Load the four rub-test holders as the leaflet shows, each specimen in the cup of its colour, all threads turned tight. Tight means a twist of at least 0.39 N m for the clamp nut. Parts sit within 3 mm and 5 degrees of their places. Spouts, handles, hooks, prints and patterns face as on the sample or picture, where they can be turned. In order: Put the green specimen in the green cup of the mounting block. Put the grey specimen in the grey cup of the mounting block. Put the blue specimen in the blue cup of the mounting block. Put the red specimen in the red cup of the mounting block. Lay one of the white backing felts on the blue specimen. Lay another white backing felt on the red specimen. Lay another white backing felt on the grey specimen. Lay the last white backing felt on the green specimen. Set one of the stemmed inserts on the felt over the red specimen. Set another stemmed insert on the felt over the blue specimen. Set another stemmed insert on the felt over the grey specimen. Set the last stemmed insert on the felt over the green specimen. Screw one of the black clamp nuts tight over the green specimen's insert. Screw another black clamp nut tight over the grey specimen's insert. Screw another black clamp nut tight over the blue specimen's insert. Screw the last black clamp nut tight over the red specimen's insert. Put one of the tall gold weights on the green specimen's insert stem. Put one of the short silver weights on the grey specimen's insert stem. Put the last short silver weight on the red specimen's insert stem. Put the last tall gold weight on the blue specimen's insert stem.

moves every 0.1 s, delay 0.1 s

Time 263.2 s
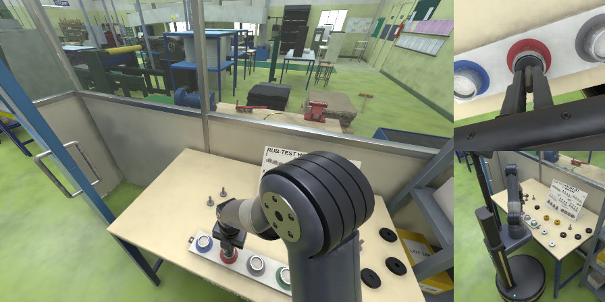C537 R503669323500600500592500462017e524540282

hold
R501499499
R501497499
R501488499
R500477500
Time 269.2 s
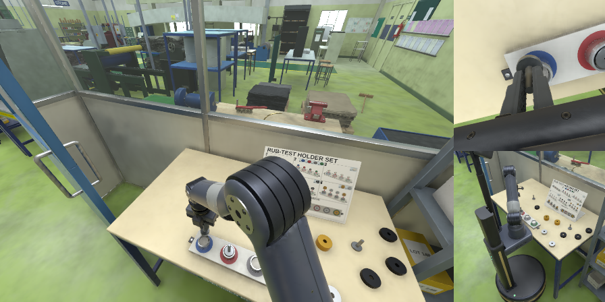C537 R478662337500600500592500462011e514546286

R500502494
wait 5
R501499500
hold
hold
hold
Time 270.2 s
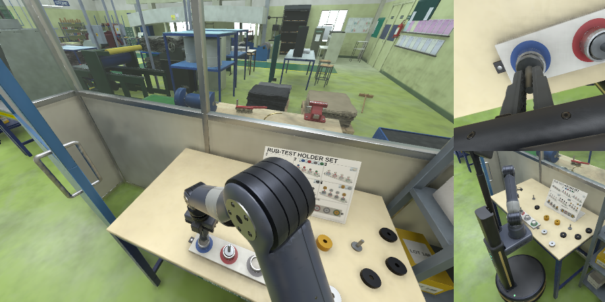C537 R478663335500600500592500462011e513546286

R500502496
R499504493
R499504494
R500503498
R500504500
R501505500
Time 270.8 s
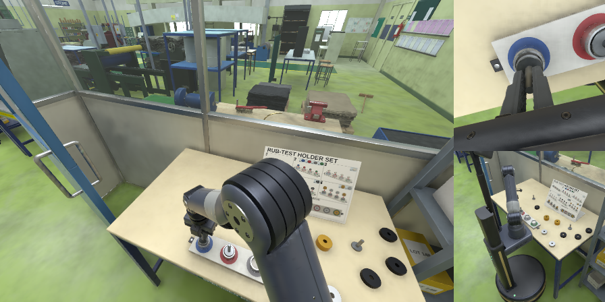C537 R477666333500600500592500462011e512547286

R501505499
R501505499
hold
hold
hold
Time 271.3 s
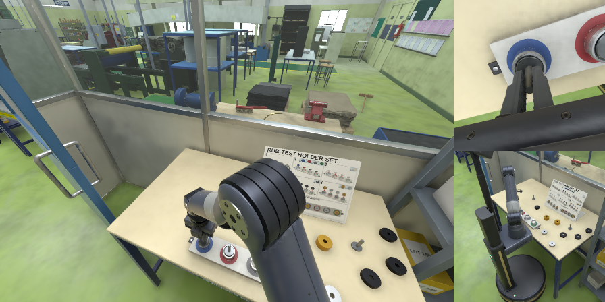C537 R477668333500600500592500462011e511548287

R501500500500500500517
hold
hold
hold
R500498499
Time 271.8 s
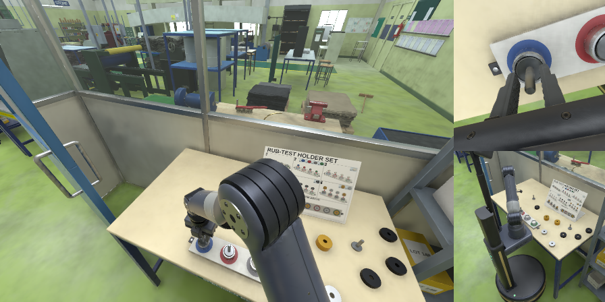C537 R477669333500600500592500462028e511548288

R500488499
R501477501
R504467509
R507465520
R511477537
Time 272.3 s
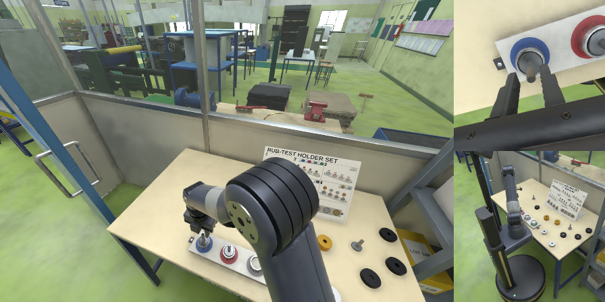C537 R478658336500600500592500462028e516544284

R515493551
R517506558
R517513558
R517516557
R517516556
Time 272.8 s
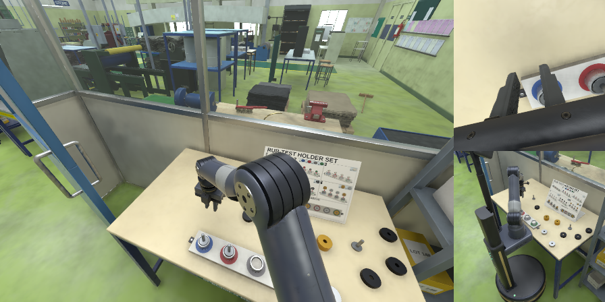C537 R487657364500600499592499461028e518557302

R517516555
R516516555
R514513546
R511511537
R507507526
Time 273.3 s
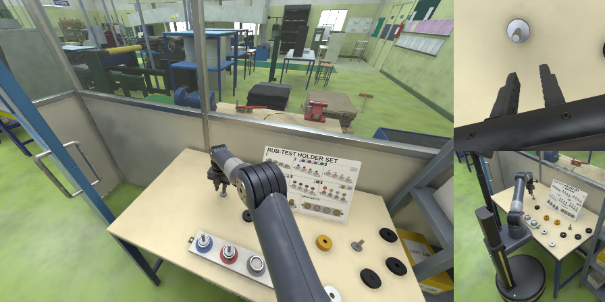C538 R496666393500600499592499461028e520578319

R505504516
R503501507
hold
R500499499
hold
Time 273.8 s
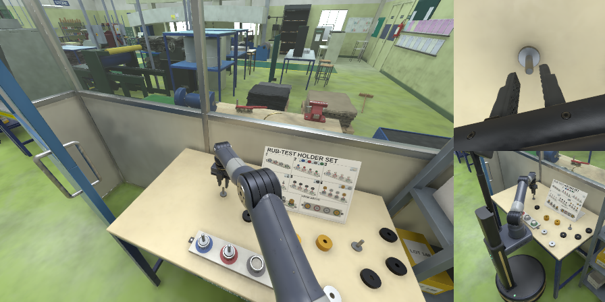C538 R498668399501600500592499461028e521584322

hold
hold
hold
R500498498
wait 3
R501504500
R502510500
R502514499
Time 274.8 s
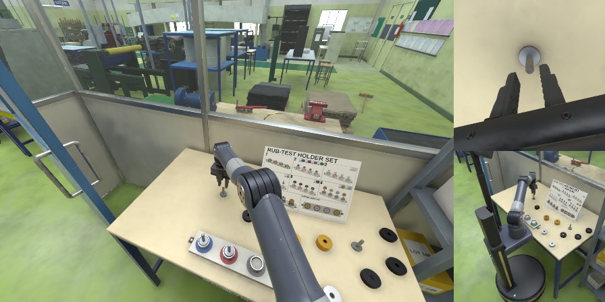C538 R498670399501600500592499461028e521585322

R501515499
R501516499
R501514499
R500510498
R500505499
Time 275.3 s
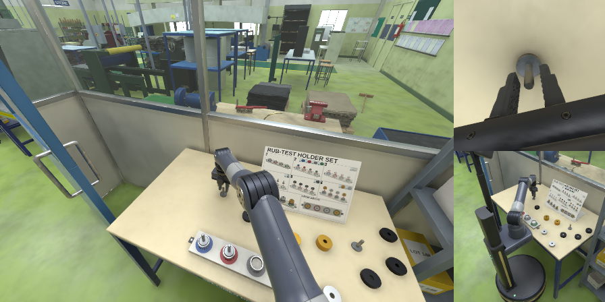C538 R498677399501600500592499461028e520589324

hold
hold
R501498499500500501479
hold
hold
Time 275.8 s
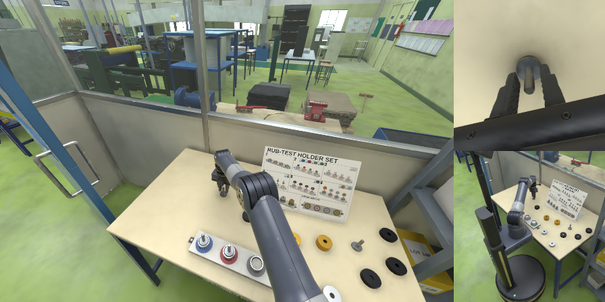C538 R498678399500600500592500461021e521589324

R500499498
hold
hold
R500499499500500500496
hold
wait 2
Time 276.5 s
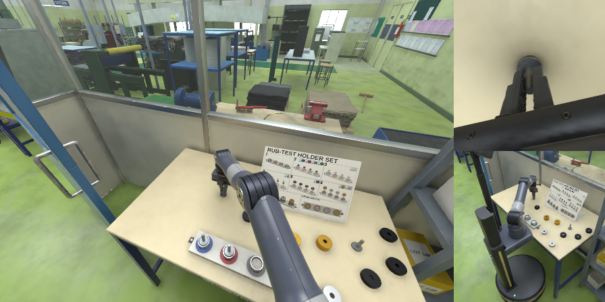C538 R498678399500600500592500461011e520589324

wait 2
R503491493
R506484485
R511481472
R516484460
R520486449
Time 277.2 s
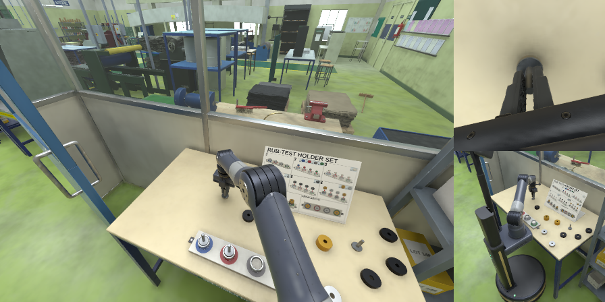C538 R502672388500600500592500461011e523573317

R521489445
R523489441
R523490442
R523490441
R523491442
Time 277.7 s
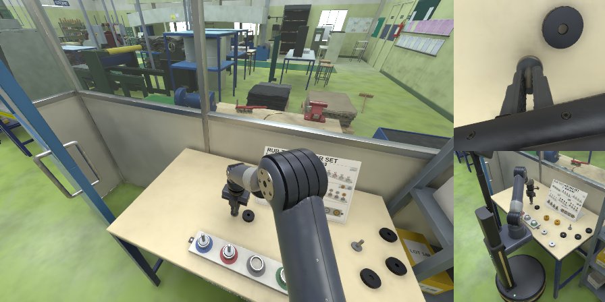C538 R513667357499600500592501462011e529550299

R523491443500500499500
R523490441
R522490441
R522492444
R519495452
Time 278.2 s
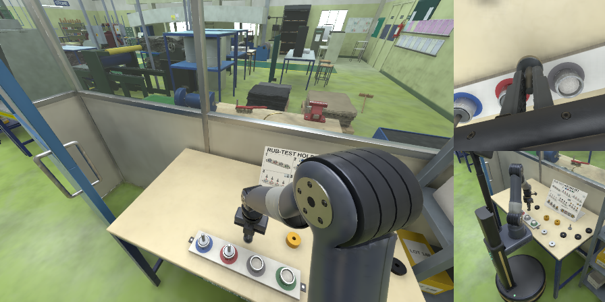C537 R524663326500600501592500462011e536536278

R515497462
R510501474
R506504486
R503504494
hold
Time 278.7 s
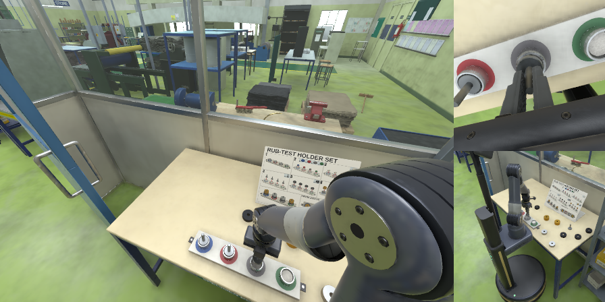C537 R529664314500600500592500462011e539533271

hold
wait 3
R501500501
hold
hold
hold
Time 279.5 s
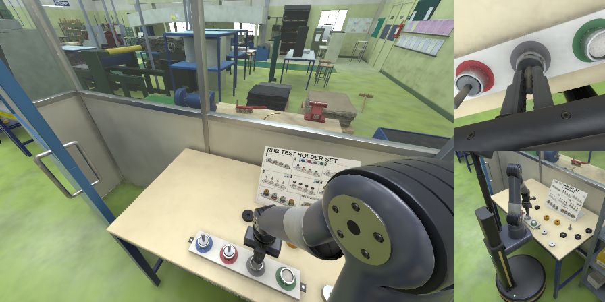C537 R529664314500600500592500462011e538533272

R499502496
R498504493
R499504494
R500504498
R501504499
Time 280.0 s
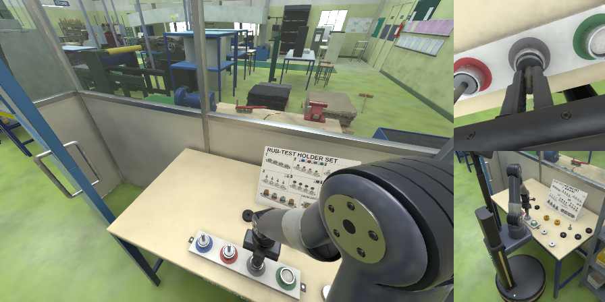C537 R528666312500600500592500462011e538534273

R501504499
R501505499
R500506500
hold
R501500500
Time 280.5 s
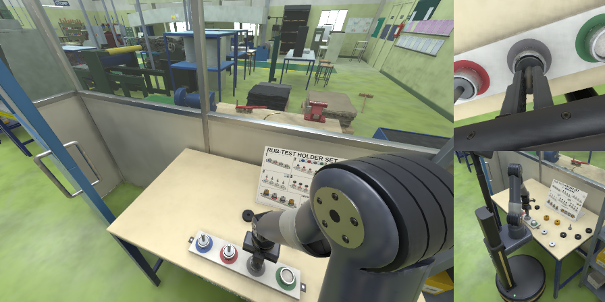C537 R528669312500600500592500462012e537535276

hold
hold
R501500499500500500517
hold
hold
hold
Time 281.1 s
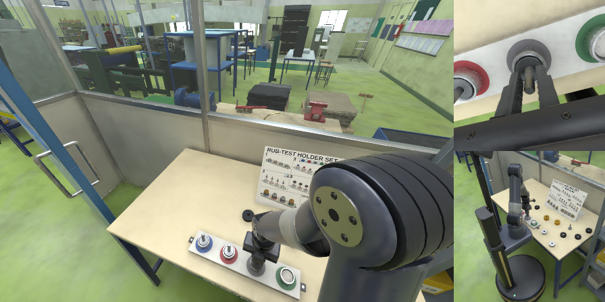C537 R528669312500600500592500462028e537535276

R500498500
R500489500
R501478500
R503466500
R508458501
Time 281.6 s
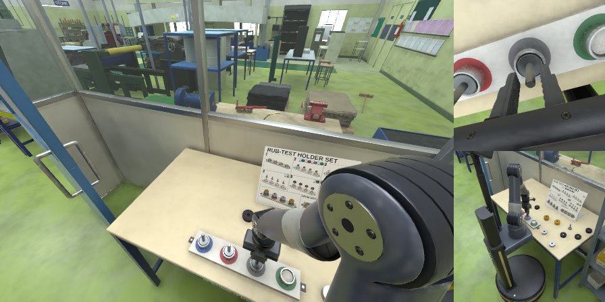C537 R528662312500600500592500462028e539531267

R523459503
R538467506
R549483508
R555499509
R558509509
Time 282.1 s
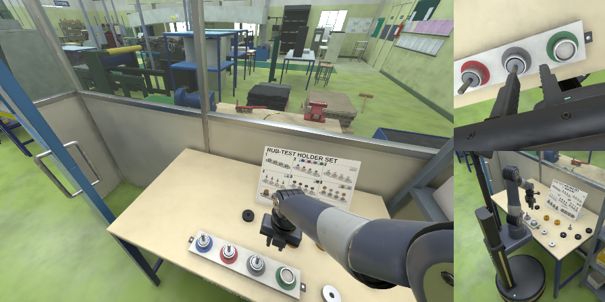C537 R546646315500600500592500461028e546529256

R557513509500500500500
R557514509
R557515509
R558515509
R559515509
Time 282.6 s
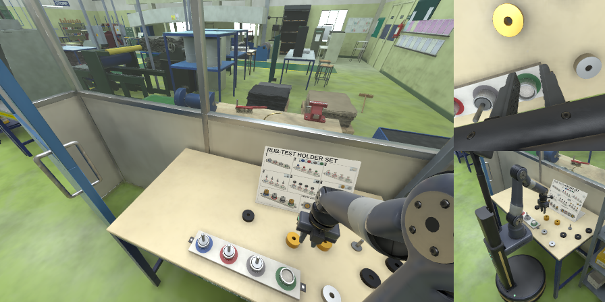C537 R580654320499600500592501461028e557533268

R558515509
R557515509
R558515509
R557515509
R557515509
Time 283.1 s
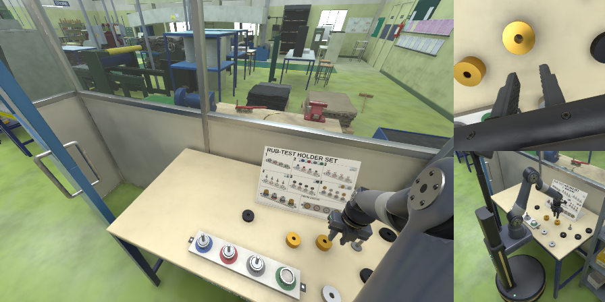C537 R608660324499600500592501461028e575542279

R554514508
R548512507
R538510506
R526507504
R517505502
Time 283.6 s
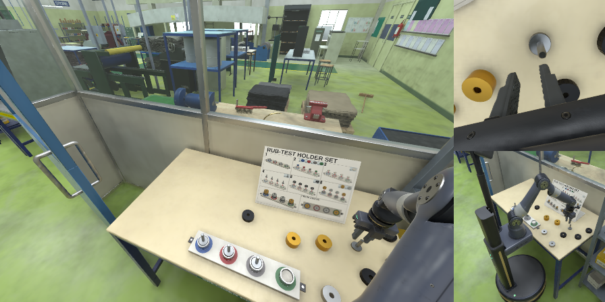C537 R633667327499600499592500461028e589552285

R508502501
hold
hold
R499499499
hold
hold
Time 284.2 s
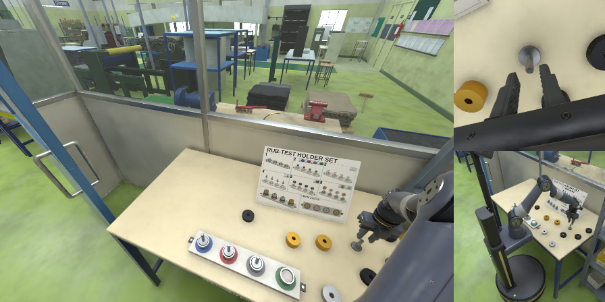C537 R636667328500600500592500461028e591553285

R499499499
hold
R499499499
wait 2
R501505500
R501511500
R501515500
R500515500
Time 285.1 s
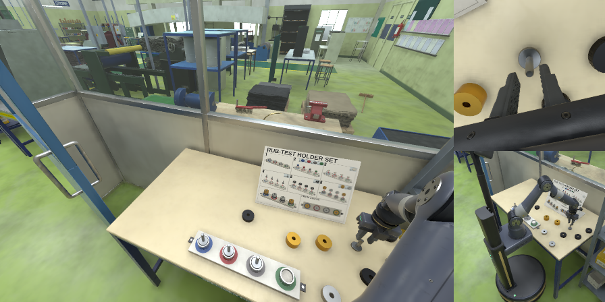C537 R637673328500600499592500461028e592555287

R500515500
R500515499
R499511499
R500504499
R500501499
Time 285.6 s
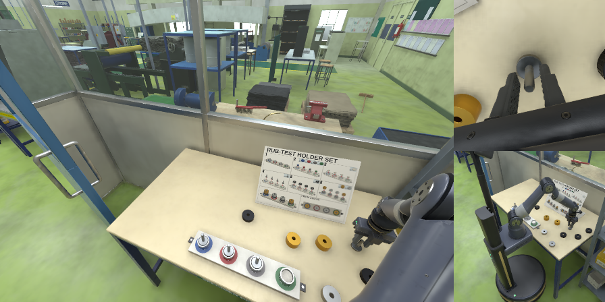C537 R637678328500600500592500461028e595558289

hold
R499500500500500500479
hold
hold
R500499499
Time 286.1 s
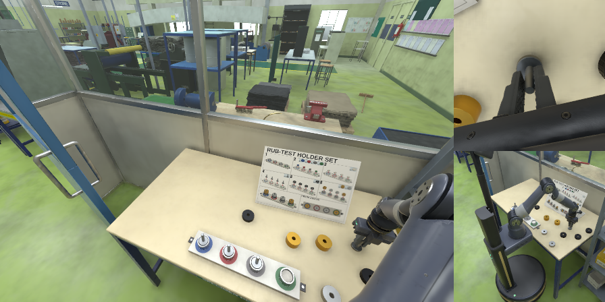C537 R637678328500600500592500461012e595559289

hold
hold
R500499499501500500496
hold
R499499499500500500500
hold
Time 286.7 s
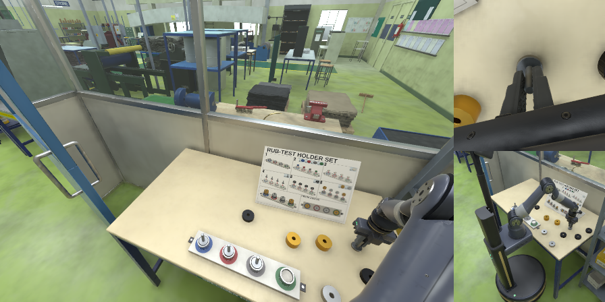C537 R637678328500600500592500461011e595559289

hold
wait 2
R497489499
R492479497
R479477492
R464479488
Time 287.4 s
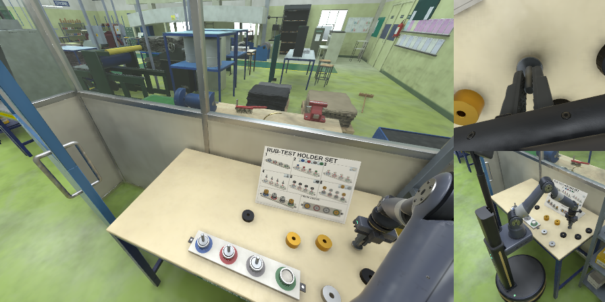C537 R634673327500600500592500461011e590553286

R453484485
R446488482
R443491480
R444493481
R444493481
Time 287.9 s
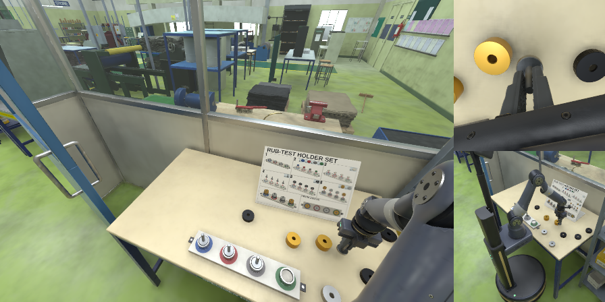C537 R607666319501600500592500461011e573540278

R443493481
R444493481
R445494482
R444494481
R445494482
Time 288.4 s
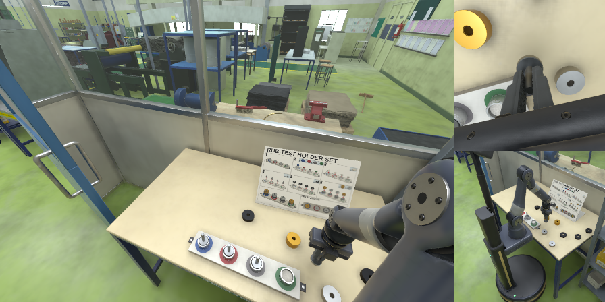C537 R573663309501600500592500462011e556532268

R452496484
R462499487
R475503492
R487505496
R495504499
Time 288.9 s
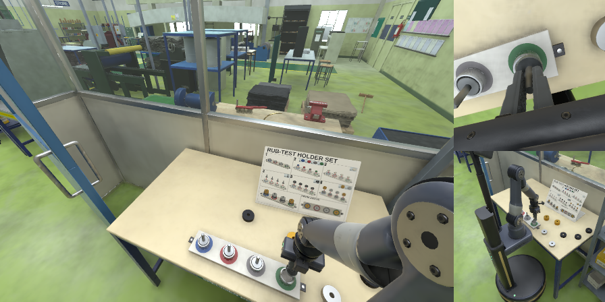C537 R555663303500600500592500462011e549530264

hold
hold
hold
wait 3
R501500500
hold
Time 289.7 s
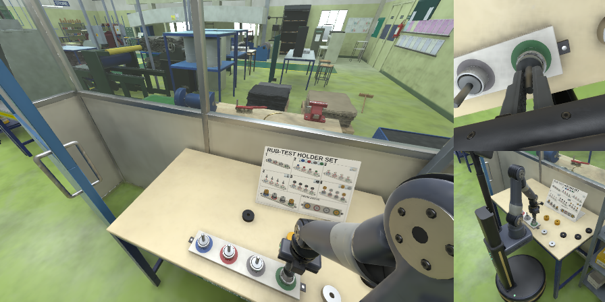C537 R554664303500600500592500462011e549531265

hold
hold
R499502497
R498504494
R499505494
R500504498
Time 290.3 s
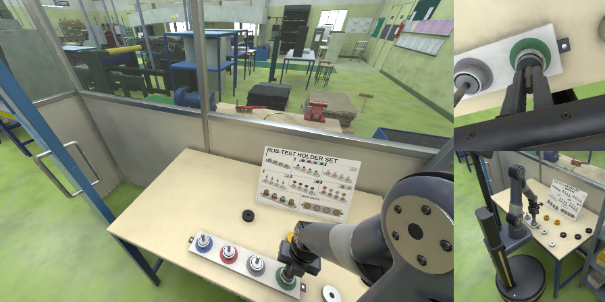C537 R554666302500600500592500462011e549531266

R501504500
R501505500
R500506499
R500505499
hold
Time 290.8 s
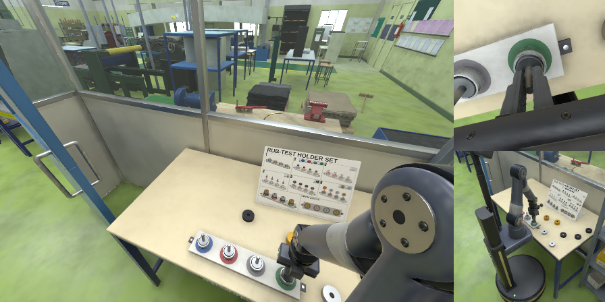C537 R554669302500600500592500462011e549532270

hold
hold
R500500499500500500517
hold
hold
R501500500
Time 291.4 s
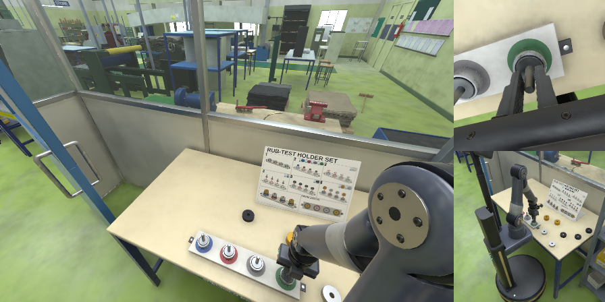C537 R553669302500600500592500462026e549532270

hold
hold
R500494500
R500484500
R502472499500500500540
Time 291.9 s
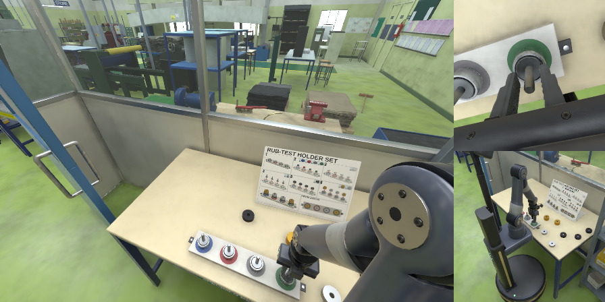C537 R554667302500600500592500462028e549531266

R504462499500500500540
R515460500500500500538
R532466500
R546480501
R552499500
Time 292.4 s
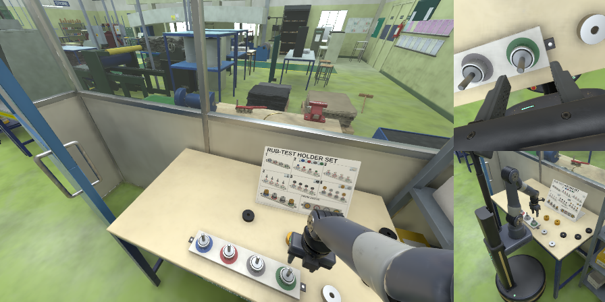C537 R564648302500600501592501462063e547528247

R555513500
R557519500
R557521500
R556521500
R555521499
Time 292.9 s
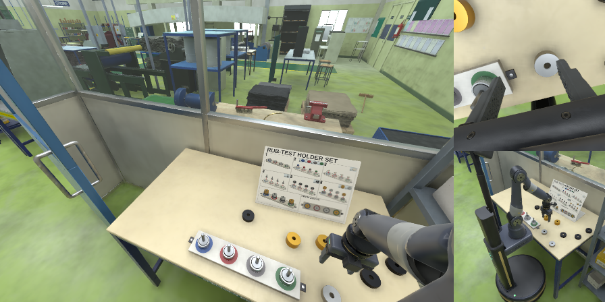C537 R593656301499600500592501461070e562532262

R557522499
R554523500
R554525500
R548526499
R536526499
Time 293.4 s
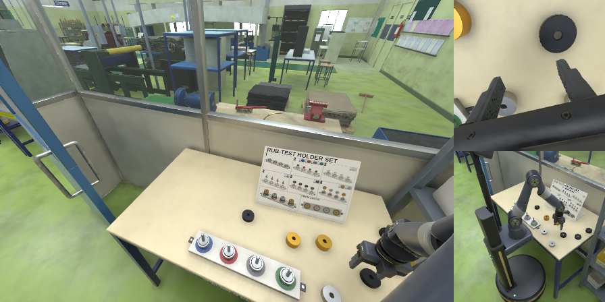C537 R622668300499600500592501461070e585542271

R522523500
R510518500
R503512500
hold
R499501499
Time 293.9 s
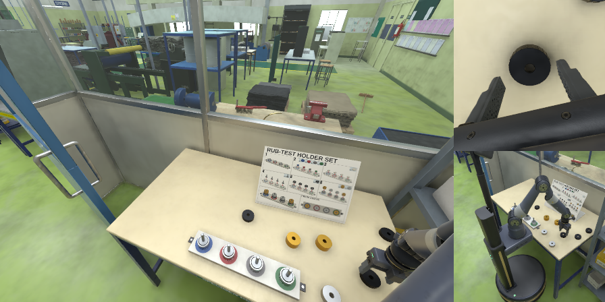C537 R631677300500600500592500462070e593548274

hold
hold
hold
R501505501
R502511501
R501515500
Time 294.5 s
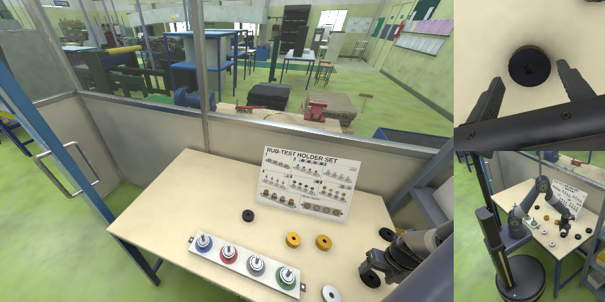C537 R631679300500600500592500462070e594550276

R500515499
R499511500
R499505500
hold
R500500499
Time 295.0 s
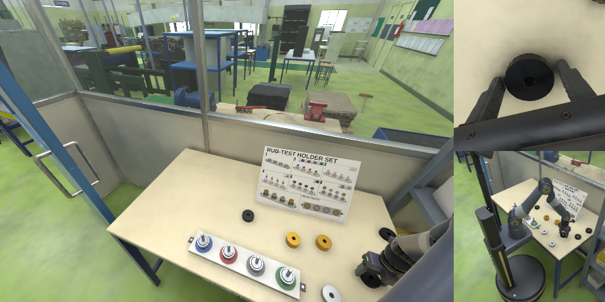C537 R631685300500600500592500462070e597553277

R500500499500500500477
hold
hold
hold
hold
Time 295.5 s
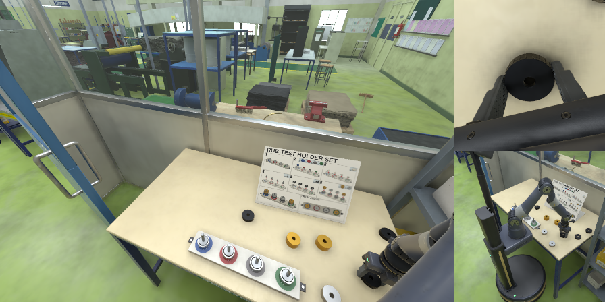C537 R631685300500600500592500462057e597553277

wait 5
R499499499
hold
hold
hold
R499490500500490500500
R498480500500479500500
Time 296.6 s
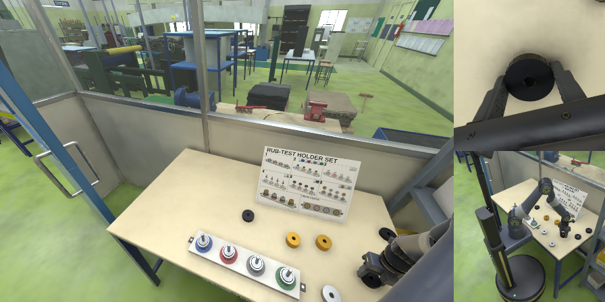C537 R631683300500600500595500467057e596552277

R490473499500468500500
R480470499501459500500
R467472499501455500500
R458478499500455500500
R453483499500454500500
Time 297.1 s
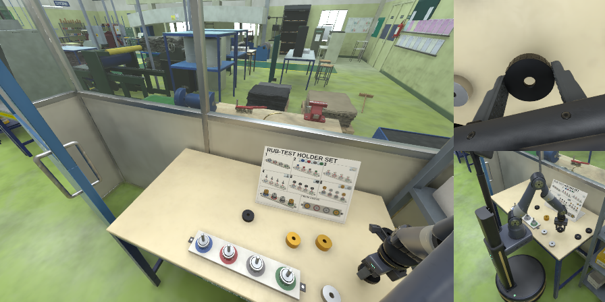C537 R618669300501600500592499540057e581540271

R451487499500454501500
R451489499500455501500
R451490499500454501500
R451490499500455501500
R450490499500454500500
